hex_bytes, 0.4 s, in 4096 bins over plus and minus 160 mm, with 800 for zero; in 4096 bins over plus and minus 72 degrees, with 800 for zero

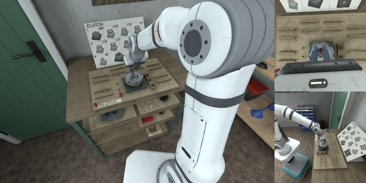R -30 447 571, -18 90 40, 92 0 39, 17. Camera 569, 0 76 66, 100 0 0

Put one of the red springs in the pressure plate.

7B5801899800800800E48
